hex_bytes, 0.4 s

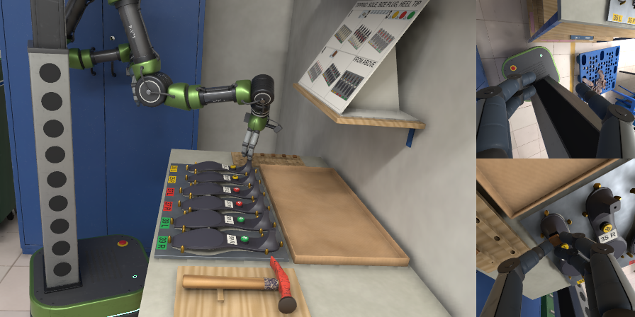R 75 446 1313, -18 98 -7, -27 -12 -96, 4, tips 0 -12 146, 12 13 147, -12 4 145. L -360 359 1601, 15 91 -39, -4 -39 -92, 58, tips 0 39 146, 12 -37 147, -12 -37 147. Base. Camera 1321, 3 33 94, 100 -9 0

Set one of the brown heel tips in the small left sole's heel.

80B7F0858800800800FFF80080080080080080080080080080080080080080080089B800800800800800800800800800800800800
